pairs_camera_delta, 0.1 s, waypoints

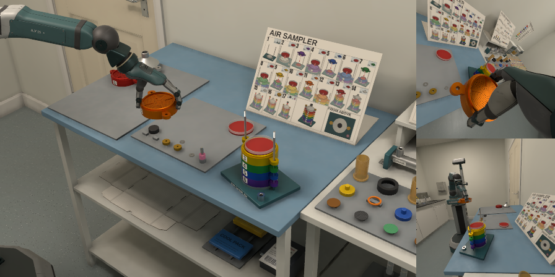R -149 -98 1644, 6 83 56, 99 2 -13, 96, tips 15 -3 125, 21 113 119, 4 112 121. Base. Camera 1085, -6 -83 -56

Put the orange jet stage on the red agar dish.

position x=+2 y=+2 z=+0 rotation rx=+0.2 ry=-0.3 rz=+0.3 grip=-11 thumb thumb_x=+1 thumb_y=+34 thumb_z=+1 index index_x=-1 index_y=-20 index_z=+5 middle middle_x=+0 middle_y=-15 middle_z=+2 | base forward=+51 left=+1 turn_left=+1.5
